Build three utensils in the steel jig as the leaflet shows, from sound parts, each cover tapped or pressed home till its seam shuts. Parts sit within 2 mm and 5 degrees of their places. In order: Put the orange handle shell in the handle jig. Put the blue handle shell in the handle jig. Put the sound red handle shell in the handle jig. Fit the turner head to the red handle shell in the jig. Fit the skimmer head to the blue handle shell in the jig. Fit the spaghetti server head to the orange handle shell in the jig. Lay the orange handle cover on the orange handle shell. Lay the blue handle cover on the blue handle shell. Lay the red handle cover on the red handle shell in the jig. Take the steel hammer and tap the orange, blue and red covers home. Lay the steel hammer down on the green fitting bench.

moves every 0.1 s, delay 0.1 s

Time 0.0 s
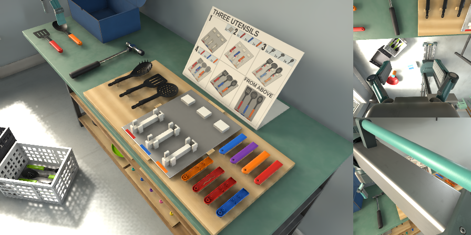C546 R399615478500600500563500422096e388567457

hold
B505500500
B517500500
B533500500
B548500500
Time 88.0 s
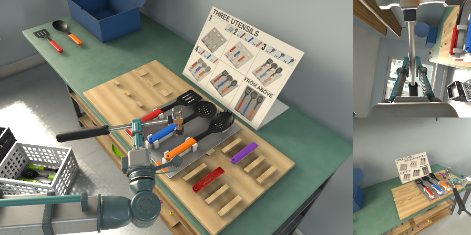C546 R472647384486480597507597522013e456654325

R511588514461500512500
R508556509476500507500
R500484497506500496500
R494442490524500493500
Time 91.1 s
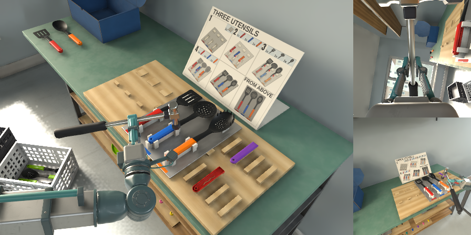C546 R467647390486479597508597522013e453655329

R470500532
R483500517499500499500
hold
R499499501
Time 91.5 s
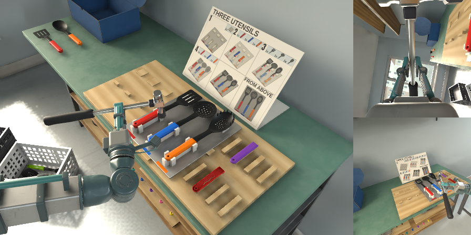C546 R458647401486479597508597522013e442654338

hold
hold
R505550512478500507500
R509587519461500513500
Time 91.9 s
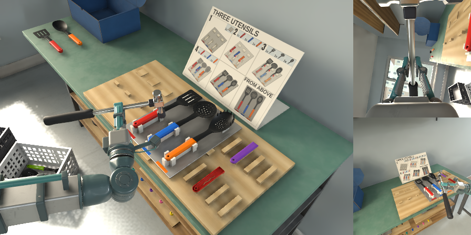C546 R458647401486480597508597521013e442654339

R506555511476500508500
R499485495506500497500
R495443485524501493500
R493439486526500494500
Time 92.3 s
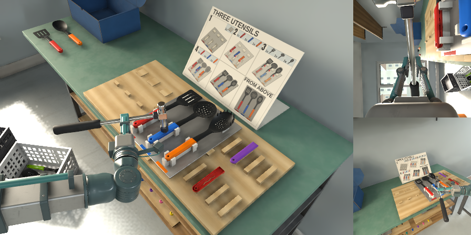C546 R459659403486497599502600503013e444657341

R495460492517500495500
R499480496509500498500
R500493498
R500498499502500499500
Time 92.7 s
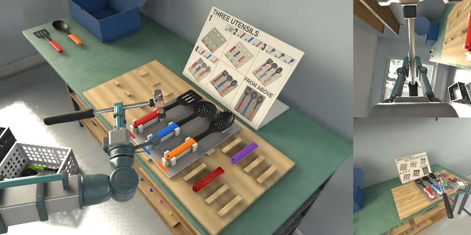C546 R458647401486480597507597521013e442654339

hold
hold
hold
R504550511477500507500
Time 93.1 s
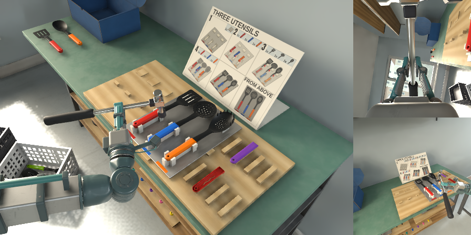C546 R458647401486479597507597522013e442654338

R507586518461500512500
R504555511476500507500
R498485496507501496500
R495443487524501493500
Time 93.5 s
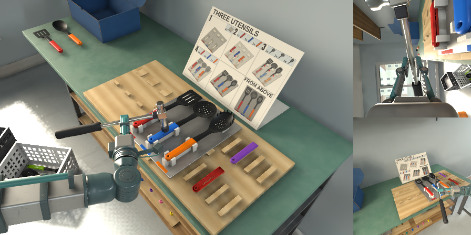C546 R459664405486503599501600497015e444657341

R493441487525500493500
R495463492516500495500
hold
hold
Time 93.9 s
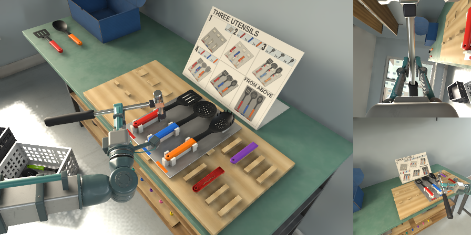C546 R457648401486481597508598520013e442654339

hold
hold
R505549511478500507500
R508586518461500513500
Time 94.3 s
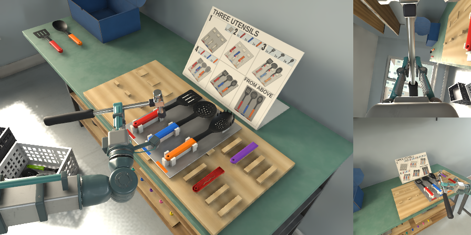C546 R457647401486480597508597521013e442654338

R505554510476500508500
R498485495506500496500
R495445486524501492500
R493444487524500493500
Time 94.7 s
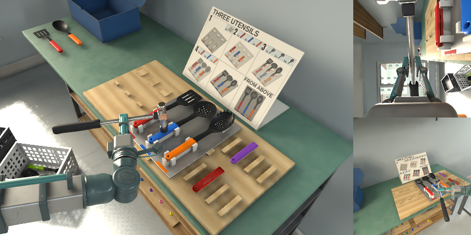C546 R458659403486497599503600503013e443657340

R495465492515500496500
R498483496508500498500
hold
R500498500
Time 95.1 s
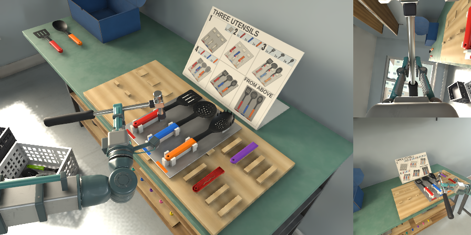C546 R457648400486481597507598520013e441654338

hold
hold
R485499516
R471498532
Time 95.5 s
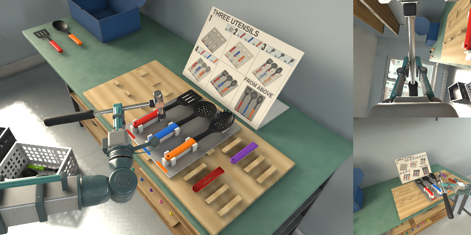C546 R457648401486480597507597521013e441654338

R458498546
R458498547501500499500
R470498533
hold
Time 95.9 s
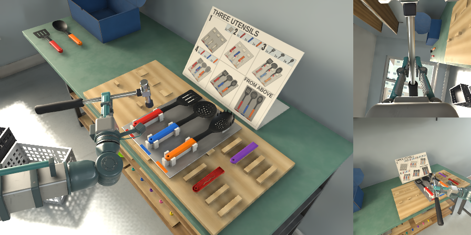C546 R445647414486480597508597522013e432654348

R494499505
hold
hold
R505550514477500507500
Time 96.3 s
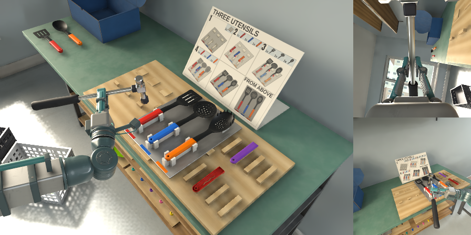C546 R443647417486479597508597522013e428654351

R509586522461500512500
R506554514476500508500
R500484495507500496500
R495442483524501493500
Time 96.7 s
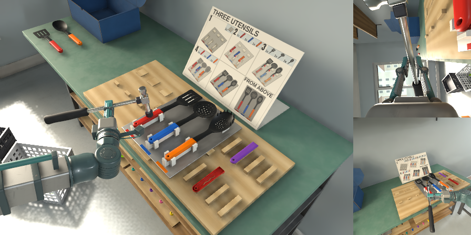C546 R444664422486504599501600496016e430657355

R494440483526500493500
R495461490517501495500
R499481496509500497500
hold
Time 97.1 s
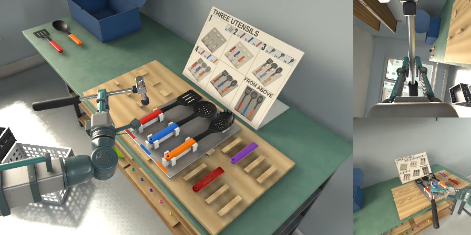C546 R443648417486481597508598521013e429654352

hold
hold
R505549509478500507500
R509585515461500513500
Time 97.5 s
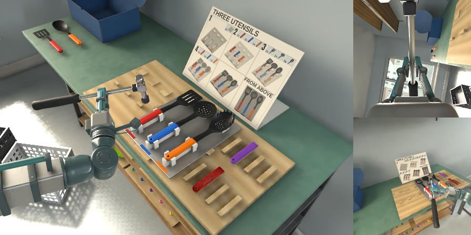C546 R443647417486480597508597522013e429654352

R506554511476500508500
R499485500506501496500
R494444493524501492500
R492442492525500493500
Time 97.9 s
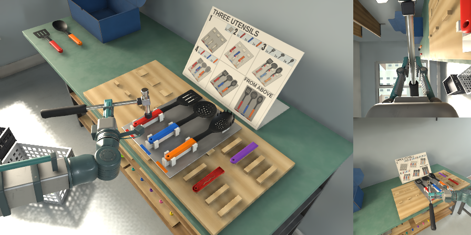C546 R444659420486497599503600504013e430656353

R495463495516500495500
hold
R500494499503500499500
hold
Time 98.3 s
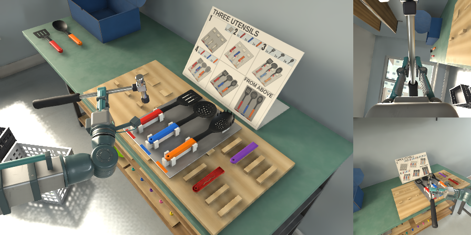C546 R443647418486480597508597521013e429654353

hold
hold
R505550507478500507500
R510586511461500513500
R506554507476500508500
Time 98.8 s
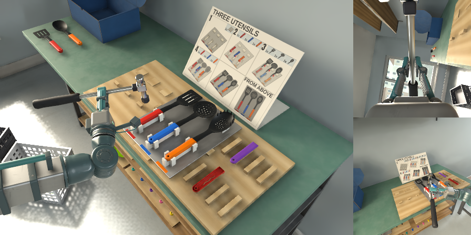C546 R443649419486483598507598518013e429654353

R499485498506501497500
R493444493524501493500
R492444493524500493500
R495464496516500495500
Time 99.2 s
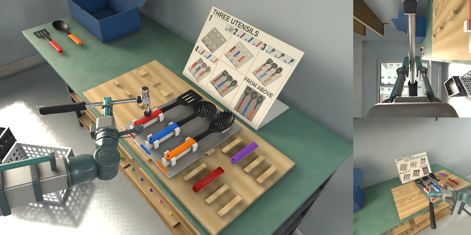C546 R444656420486493599504600508013e429655353

hold
hold
hold
hold
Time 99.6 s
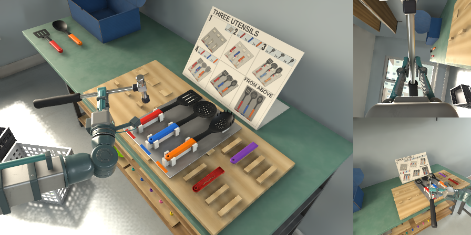C546 R443648419486480597508598521013e428654353

R497500512496499497500
R495501526492498496500
R492502544487497493500
R491503555483497492500
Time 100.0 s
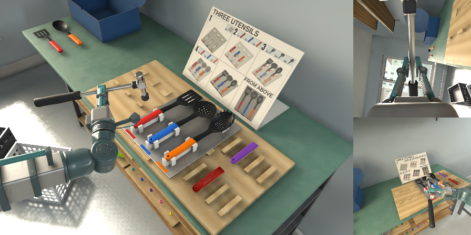C546 R442648424484486598509598516013e429653355

R490503560481496490500
R489503561479496490500
R490503559478495489500
R490503558478496489500
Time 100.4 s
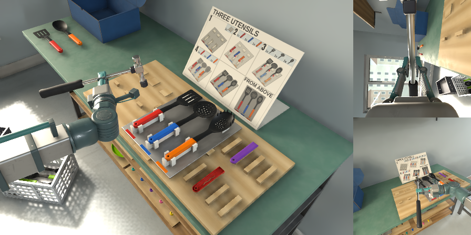C546 R439650443479509597518598494013e430644371

R491502556478496489500
R491502555479496489500
R491502553479495489500
R491502552479495489500
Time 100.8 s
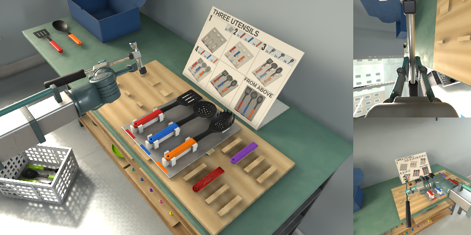C546 R436651462477536590529591471013e430632391

R491501552479495489500
R491501552479496489500
R492502551478496489500
R492502551478495490500
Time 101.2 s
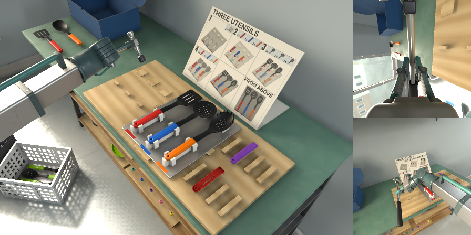C546 R433652479477560577541577452013e430621414

R492502551478495490500
R492502552479495490500
R491504552479495489500
R491506552479495489500
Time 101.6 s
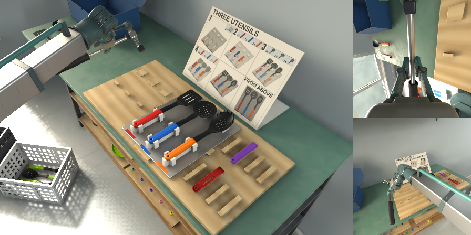C546 R430653496480580557551558437013e428612439

R491508553479495489500
R491510554479495489500
R491514554479495489500
R492520554479495489500
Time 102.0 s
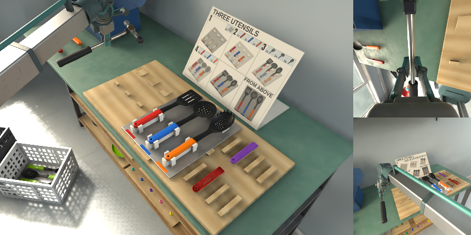C546 R428657513487593534560535428013e423607468

R492529552479496490500
R492539548479496490500
R494548536483496492500
R496554524487497493500
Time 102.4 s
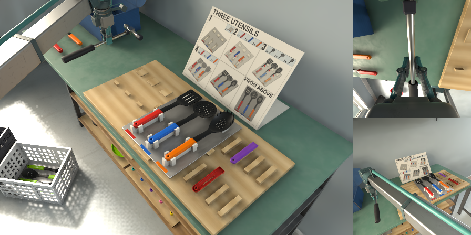C546 R425667530496599510566510426013e418611498

R498553511
R499547504
R500535501
R499525499
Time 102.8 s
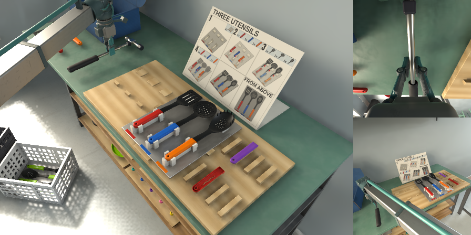C546 R425684535500600501568500427013e415626511

R500514500
R500507500
R500502500
hold
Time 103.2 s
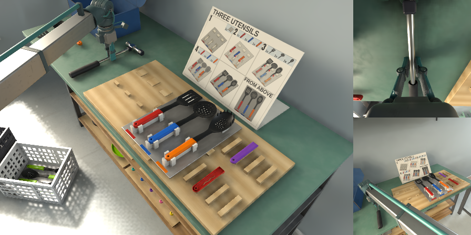C546 R425690535500600501568500427013e415633511

hold
R500500499500500500531
hold
hold
hold
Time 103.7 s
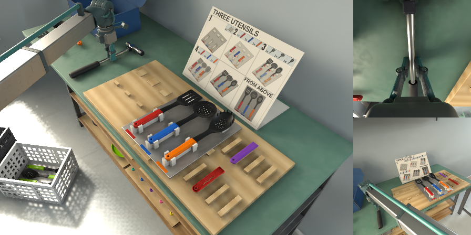C546 R425690534500600501568500427020e415633511

hold
hold
R499499500
R499495500
R498488499
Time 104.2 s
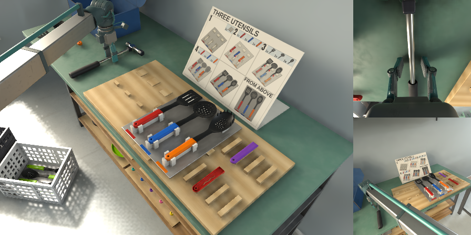C546 R425690534500600501568500427044e415633511

R497477498
R495466495
R493455489
R490449481
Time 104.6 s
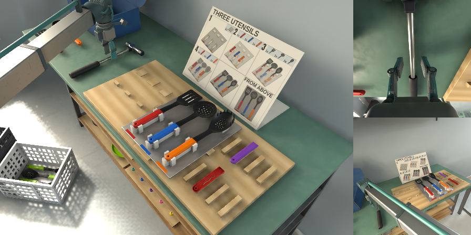C546 R424684534500600501568500427044e414628510

R487450470499500500500
R485454463
R485461461
R486467464
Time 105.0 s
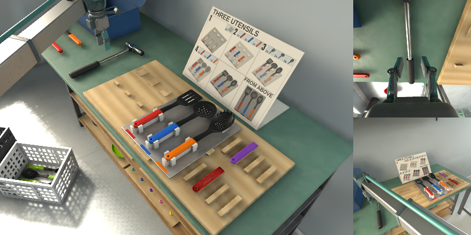C546 R420668526500600501568500427044e410614502

R489475472
R492482479
hold
R498495495
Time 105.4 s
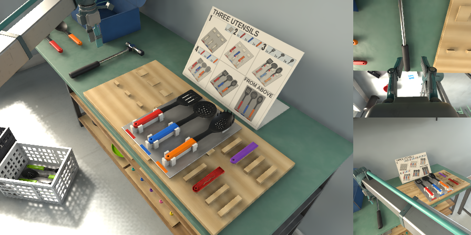C546 R416659515501600500568500427044e406605492

hold
hold
R500500500
hold
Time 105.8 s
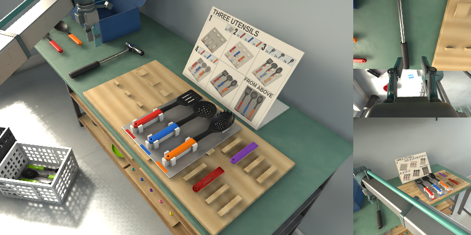C546 R415658514500600500568500427044e406604491

hold
hold
hold
hold
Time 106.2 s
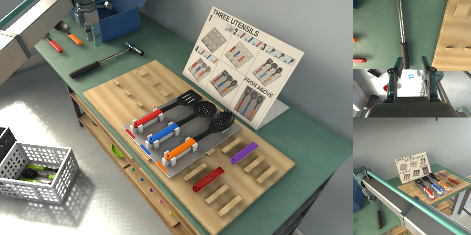C546 R415658514500600500568500427044e406604491

hold
hold
hold
hold
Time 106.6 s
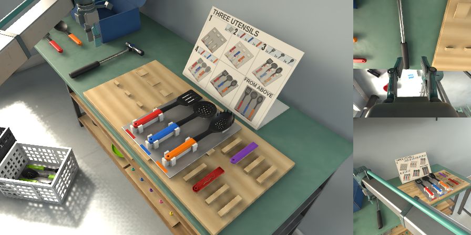C546 R415658514500600500568500427044e406604491

done
